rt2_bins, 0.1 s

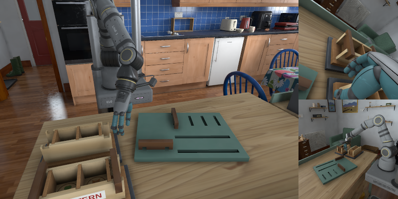R 538 -18 112, -1 0 -100, 82 -57 0, 38, tips 12 14 105, 18 64 105, 3 65 105. Base. Camera 1011 -69 444, -86 24 -45, 27 96 0

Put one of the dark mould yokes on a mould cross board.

0 131 145 123 128 129 144 135 128 128 128 128 128 128 128 128 128 128 128 128
